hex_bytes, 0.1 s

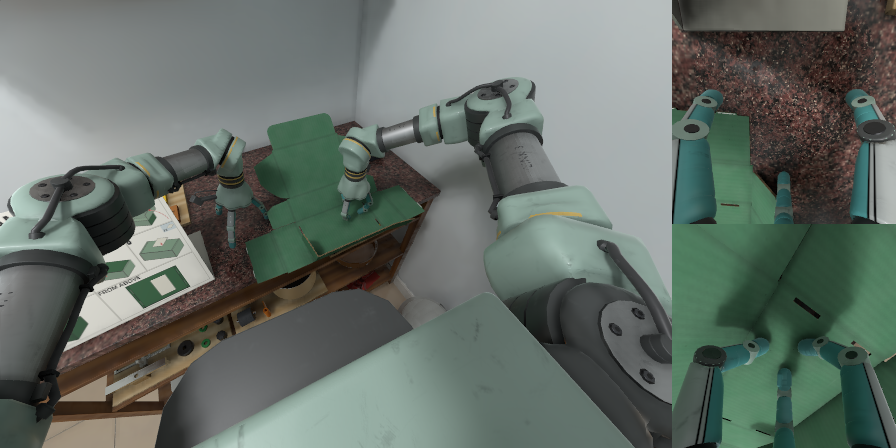R 52 552 493, -1 100 1, 52 1 -85, 38, tips 0 -28 145, 22 14 144, -23 14 144. L -290 529 423, -17 98 -11, -88 -9 47, 142, tips 0 82 147, 70 -41 147, -71 -41 147. Base. Head -24 51. Camera 1388, 0 78 62, 100 0 0

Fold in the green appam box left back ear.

800800800800800800A9E80080080080080080080080080083B7627D88147EF7CA000800800800800800800800800800800800800800800
